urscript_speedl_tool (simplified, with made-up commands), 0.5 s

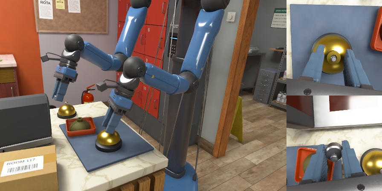R -321 314 804, -24 91 -33, -64 11 76, 28. L -98 359 667, -36 92 -16, -41 0 91, 36. Base. Camera 442, 2 33 94, 100 -6 0

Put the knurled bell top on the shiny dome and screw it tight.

right: speedl(in_tool([-0.056, -0.159, 0.003, 0.00, -0.07, -0.09]), a=5)
right: rq_move(208)
left: speedl(in_tool([-0.006, 0.001, 0.004, 0.01, 0.08, 0.00]), a=5)
left: rq_move(8)
set_base([0.000, 0.000, 0.000])
